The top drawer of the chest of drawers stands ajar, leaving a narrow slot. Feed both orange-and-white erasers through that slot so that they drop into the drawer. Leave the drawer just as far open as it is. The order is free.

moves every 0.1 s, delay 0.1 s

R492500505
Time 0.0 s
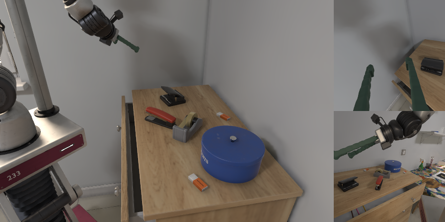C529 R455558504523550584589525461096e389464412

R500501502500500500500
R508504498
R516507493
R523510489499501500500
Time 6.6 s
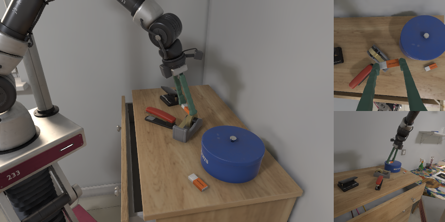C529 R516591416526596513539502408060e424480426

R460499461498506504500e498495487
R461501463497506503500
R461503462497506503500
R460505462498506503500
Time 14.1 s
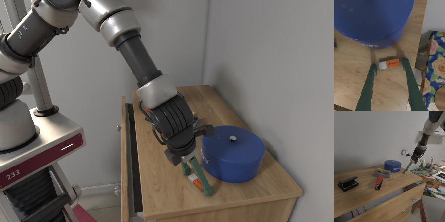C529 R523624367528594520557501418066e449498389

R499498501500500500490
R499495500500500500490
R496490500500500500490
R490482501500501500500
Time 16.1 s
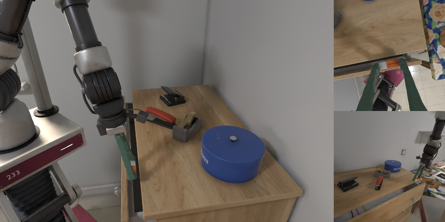C529 R474618374517598503518500402060e425477404

hold
R499506502
R499513502
R499520501
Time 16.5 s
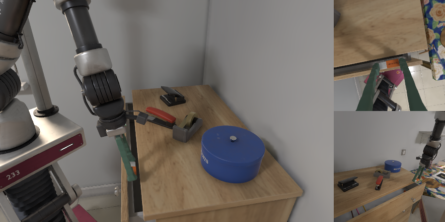C529 R474620375517599503518500402060e426477403

R500524501
R500525502501501500500
R501524502
R500519502
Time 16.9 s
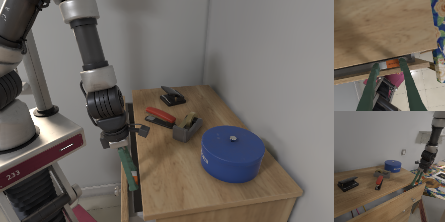C529 R475630375516599503517500402060e433482397

R499513502500500499514
R499506502
hold
hold
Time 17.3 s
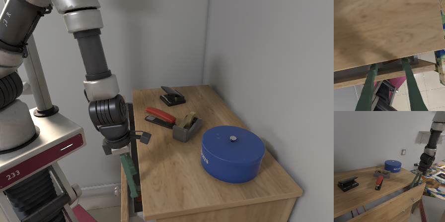C529 R475634375517599503517500402075e437485391

R497500501
R497497501
R497491501
R496482501
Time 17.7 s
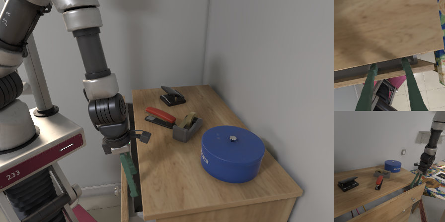C529 R475633375517599503517500402075e436485391

R496473501500500499509
R497466501
R498461501500500500519
R499462501
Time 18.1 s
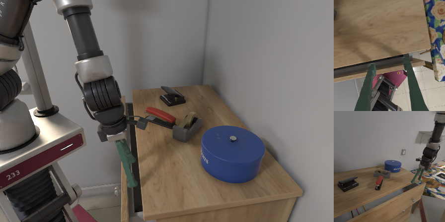C529 R474620375518598504517501402088e429479400

R499464501
R499471500
R499478500
R500485501
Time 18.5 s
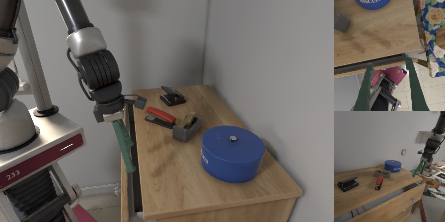C529 R474607375517598504517501402095e417472407

R500490502
R499494501
hold
hold
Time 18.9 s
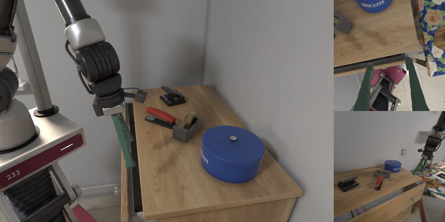C529 R474603375517598504517501402095e414471408

hold
hold
hold
hold
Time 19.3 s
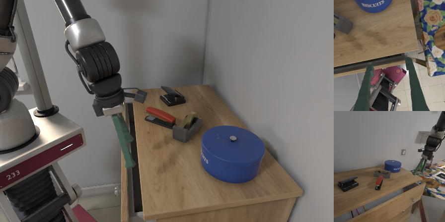C529 R474603374517598504517501402095e414471408

hold
hold
hold
hold
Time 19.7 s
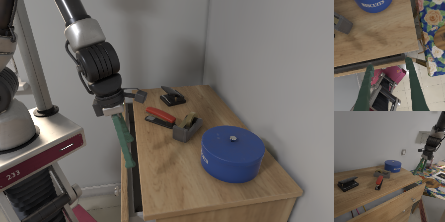C529 R474603374517598504517501402095e414471408

done
